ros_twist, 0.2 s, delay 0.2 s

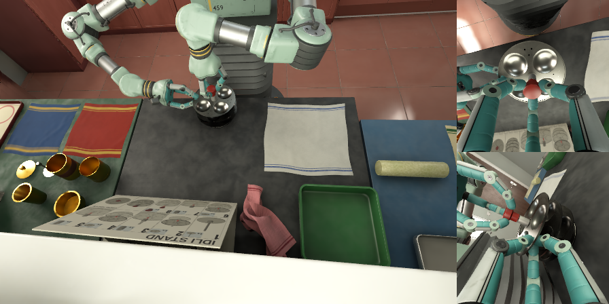R 375 -123 93, 9 98 -18, -2 -18 -98, 0, tips 0 -8 145, 5 4 145, -4 4 146. L 384 -52 150, 0 0 -100, -29 96 0, 25, tips 0 20 146, 18 -11 146, -18 -10 146. Base. Camera 905 123 751, -43 -14 -89, -9 99 -12

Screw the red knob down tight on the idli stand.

right_twist: {linear: {x: 0.000, y: 0.000, z: 0.000}, angular: {x: 0.00, y: 0.00, z: 0.00}}
right_gripper: {position: 0.046}
right_thumb: {thumb_x: 0.000, thumb_y: 0.000, thumb_z: 0.000}
right_index: {index_x: 0.000, index_y: 0.000, index_z: 0.000}
right_middle: {middle_x: 0.000, middle_y: 0.000, middle_z: 0.000}
left_twist: {linear: {x: -0.003, y: -0.002, z: -0.001}, angular: {x: 0.00, y: 0.01, z: -2.20}}
left_gripper: {position: 0.010}
left_thumb: {thumb_x: 0.000, thumb_y: 0.000, thumb_z: 0.000}
left_index: {index_x: 0.000, index_y: 0.000, index_z: 0.000}
left_middle: {middle_x: 0.000, middle_y: 0.000, middle_z: 0.000}
cmd_vel: {linear: {x: 0.000, y: 0.000}, angular: {z: 0.00}}
